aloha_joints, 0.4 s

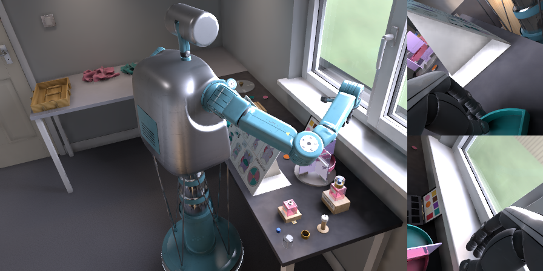R joints 45 60 -23 95 73 -75 -8, 521 -389 1062, 0 0 -100, 90 43 0, 15, tips 15 32 125, 21 62 125, 4 62 125. L joints 36 30 -41 63 81 -77 -95, 433 223 775, 0 0 -100, 22 98 0, 1, tips 15 -37 125, 21 -53 126, 4 -53 126. Torso joints 371. Base. Camera -503 -1046 1844, 40 71 -58, 84 -54 -8
[0.633, 0.531, -0.708, 1.105, 1.415, -1.350, -1.656, 0.01, 0.015, -0.037, 0.125, 0.021, -0.053, 0.126, 0.004, -0.053, 0.126, 0.781, 1.050, -0.401, 1.651, 1.282, -1.302, -0.148, 0.16, 0.015, 0.032, 0.125, 0.021, 0.062, 0.125, 0.004, 0.062, 0.125, 0.371, 0.000, 0.000, 0.000]

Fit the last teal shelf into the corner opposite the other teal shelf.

[0.634, 0.588, -0.688, 1.249, 1.429, -1.402, -1.552, 0.00, 0.016, -0.051, 0.120, 0.020, -0.048, 0.123, 0.004, -0.049, 0.124, 0.781, 1.050, -0.400, 1.651, 1.282, -1.302, -0.148, 0.16, 0.015, 0.032, 0.125, 0.021, 0.062, 0.125, 0.004, 0.062, 0.125, 0.371, 0.000, 0.000, 0.000]
